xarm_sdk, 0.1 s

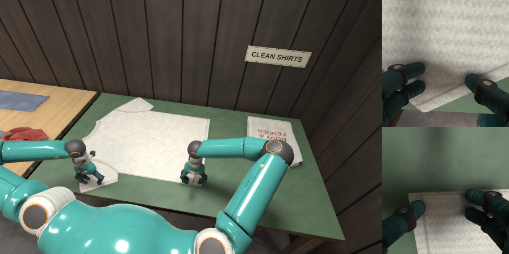R 432 -118 818, 0 0 -100, -7 100 0, 43, tips 0 -31 146, 12 30 147, -12 29 147. L 315 335 818, 0 1 -100, 7 -100 -1, 43, tips 0 30 145, 12 -30 146, -12 -30 146. Base. Camera -69 -177 1652, 71 12 -69, 22 -97 5
right.set_servo_cartesian([432.2, -118.0, 818.1, 179.9, 0.2, -176.1])
right.set_gripper_position(290)
right.move_thumb(0.0, -30.7, 145.8)
right.move_index(11.5, 29.7, 146.9)
right.move_middle(-11.5, 29.2, 146.6)
left.set_servo_cartesian([314.7, 334.5, 817.7, -179.3, -0.1, 3.9])
left.set_gripper_position(292)
left.move_thumb(0.0, 30.4, 145.2)
left.move_index(11.5, -30.1, 146.4)
left.move_middle(-11.5, -30.1, 146.4)
base.move(0.0, 0.0, 0.0)

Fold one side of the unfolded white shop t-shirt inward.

right.set_servo_cartesian([431.5, -118.7, 816.2, 179.9, 0.0, -176.1])
right.set_gripper_position(304)
right.move_thumb(0.0, -30.8, 145.3)
right.move_index(11.5, 29.4, 147.0)
right.move_middle(-11.5, 32.1, 147.7)
left.set_servo_cartesian([314.7, 335.0, 815.4, -179.2, 0.1, 4.0])
left.set_gripper_position(295)
left.move_thumb(0.0, 30.9, 145.9)
left.move_index(11.5, -29.1, 147.4)
left.move_middle(-11.5, -29.1, 147.4)
